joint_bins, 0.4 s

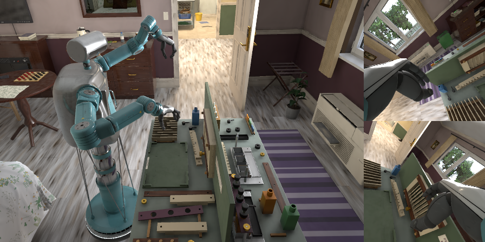R joints 76 93 -66 125 92 -47 4, 418 -334 358, 18 11 -98, 85 49 21, 70, tips 15 4 124, 21 90 125, 4 89 125. L joints 110 16 -58 83 66 -112 56, 503 82 569, 0 0 -100, -100 0 0, 18, tips 15 -30 124, 21 -63 125, 4 -63 125. Torso joints 421. Base. Camera 241 -1393 1050, 19 82 -54, 97 -23 -2

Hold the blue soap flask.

128 128 128 128 128 128 128 185 128 128 128 128 128 128 128 128 128 128 128 128 128 128 128 128 47 128 128 128 128 128 128 128 128 128 128 130 202 117
